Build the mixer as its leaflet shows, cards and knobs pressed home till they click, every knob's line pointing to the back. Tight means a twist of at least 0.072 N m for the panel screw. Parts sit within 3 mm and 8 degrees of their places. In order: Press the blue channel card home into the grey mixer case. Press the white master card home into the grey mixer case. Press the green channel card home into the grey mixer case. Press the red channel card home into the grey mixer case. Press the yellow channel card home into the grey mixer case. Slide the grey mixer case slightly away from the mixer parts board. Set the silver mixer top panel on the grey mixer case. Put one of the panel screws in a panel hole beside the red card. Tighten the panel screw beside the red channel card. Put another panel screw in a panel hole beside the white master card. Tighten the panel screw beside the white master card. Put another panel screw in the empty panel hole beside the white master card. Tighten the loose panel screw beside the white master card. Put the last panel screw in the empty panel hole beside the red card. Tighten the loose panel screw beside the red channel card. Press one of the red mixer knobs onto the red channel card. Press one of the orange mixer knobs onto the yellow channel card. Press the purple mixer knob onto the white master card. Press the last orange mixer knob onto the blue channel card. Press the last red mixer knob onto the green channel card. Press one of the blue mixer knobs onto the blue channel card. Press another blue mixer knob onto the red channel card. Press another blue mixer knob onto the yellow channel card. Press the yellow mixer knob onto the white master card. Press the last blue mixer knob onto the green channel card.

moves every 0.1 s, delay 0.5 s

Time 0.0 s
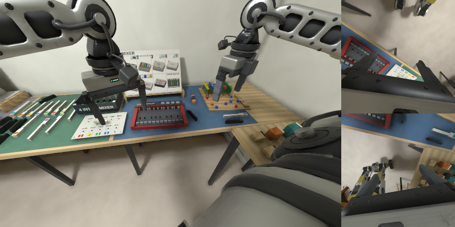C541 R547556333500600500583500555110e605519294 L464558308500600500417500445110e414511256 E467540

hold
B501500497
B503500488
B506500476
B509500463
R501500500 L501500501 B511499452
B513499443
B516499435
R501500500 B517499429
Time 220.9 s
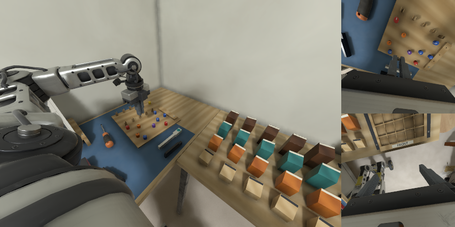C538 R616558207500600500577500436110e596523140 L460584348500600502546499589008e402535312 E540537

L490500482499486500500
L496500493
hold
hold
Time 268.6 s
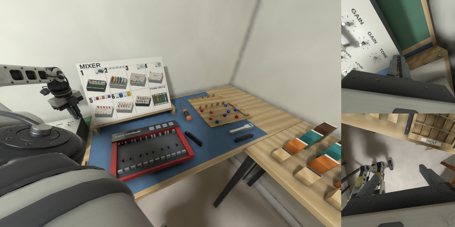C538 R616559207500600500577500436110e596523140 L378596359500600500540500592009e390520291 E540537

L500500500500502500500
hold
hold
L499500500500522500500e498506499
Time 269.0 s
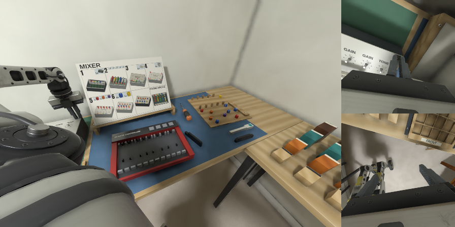C538 R616559207500600500577500436110e596523140 L378596359500600500589500546008e389521290 E540537

L500500500500544500500
L500500500500553500500
L500500499500550500500
L500500500500532500500
hold
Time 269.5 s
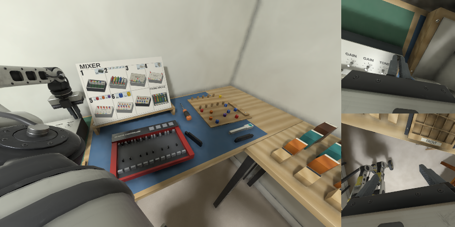C538 R616559207500600500577500436110e596523140 L378596359500600500591500542008e389521290 E540537

L500500500500502500500
hold
L500500500500500500512
hold
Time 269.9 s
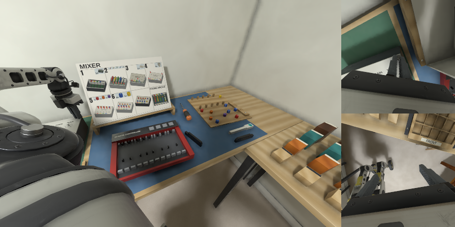C538 R616559207500600500577500436110e596523140 L378596359500600500595500470008e389523289 E540537

hold
hold
L500498500
L500488499
L500477495
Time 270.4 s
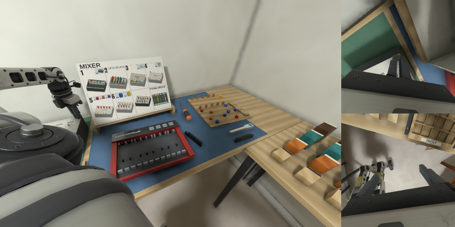C538 R616559207500600500577500436110e596523140 L378596359500600500595500468020e389523289 E540537

L504476476e493487473
L509482456e490483454
L514490442e492481443
L519496438e497482441
L529500439499501499500e502484445
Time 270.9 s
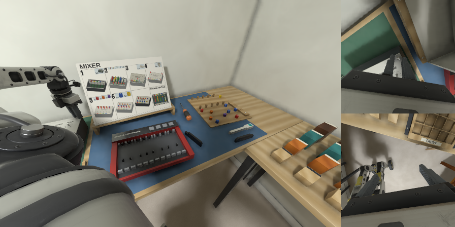C538 R616559207500600500577500436110e596523140 L378594358500600500595500468020e389522289 E540537

L536501446e505486453
L530501463499501499500e505491469
L519501481
L513501489
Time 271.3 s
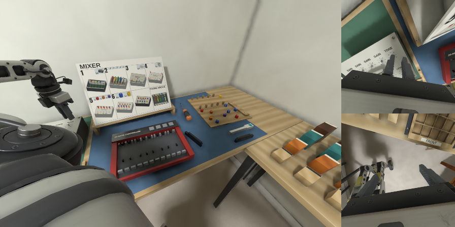C538 R616559207500600500577500436110e596524140 L383586339499600501595501468020e386514266 E540537

L513500490500501500500e499506490
L513500490e494523486
L513501490e490544486
L512501490e490563488
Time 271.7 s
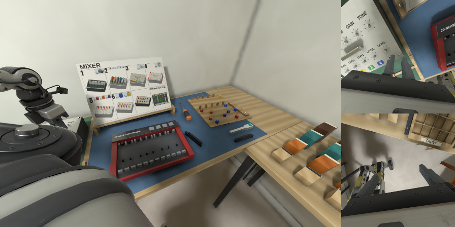C538 R616559207500600500577500436110e596524140 L394586321500600500594500467020e387510253 E540537

Re499499499 L512500491e494577493
L523500493500502500500e497561503
L542500498500506500500e497517518
L555500507499508500500e494493537
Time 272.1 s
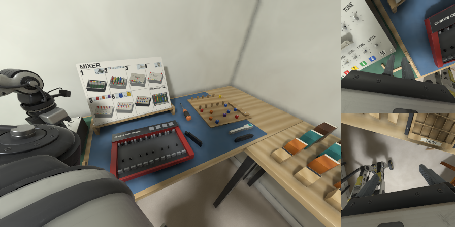C538 R616559207500600500577500436110e596523140 L400586316500600500594500466020e385519246 E540537

L559500520499510500500e495491560
L560501529500510499500e500495573
L561501530500510499500e508495578
L562500528500509500500e518496579
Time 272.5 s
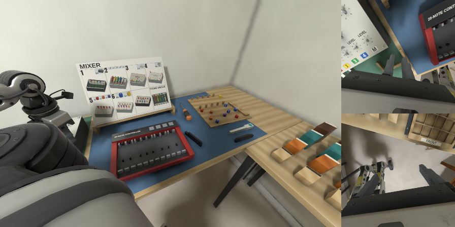C538 R616558207500600500577500436110e596523140 L409586313500600501593500464020e383540247 E540537

L562499527500509500500e527497576
L561500528500510499500e535498571
L561500528500510499500
L562500528501510499500
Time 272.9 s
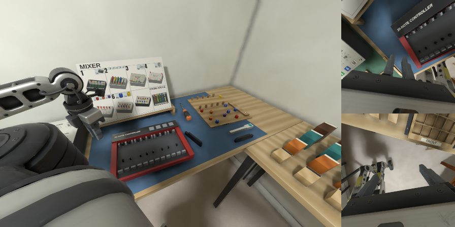C538 R616559207500600500577500436110e596523140 L431587320500600500588501453020e382538267 E540537

L562500528501510499500
L560500527500509500500
L557500526500509500500
L548500522501508499500
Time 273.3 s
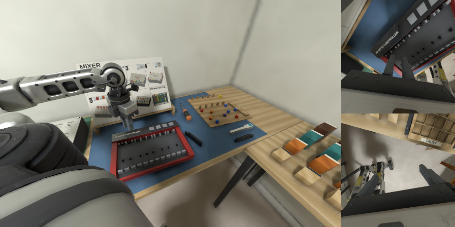C538 R616559207500600500577500436110e596523140 L457586332499600500581500441020e393536300 E540537

L534500516501506499500e534497514
L519500510
L508499505
hold
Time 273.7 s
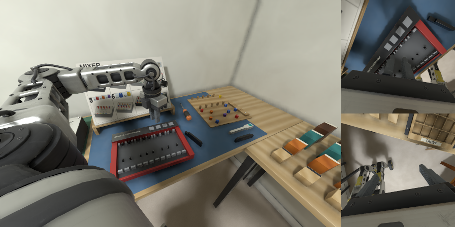C538 R616559207500600500577500436110e596523140 L483586344499600499572500430020e414536323 E540537

hold
hold
B504500496
B514500484
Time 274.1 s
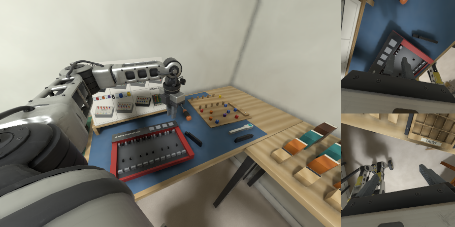C538 R616559207500600500577500436110e596523140 L499587351500600500565500424020e430536331 E540537

L501501500 B527499468
R502501501 B541498453
R501501500 L503501500 B551497441
B558497433
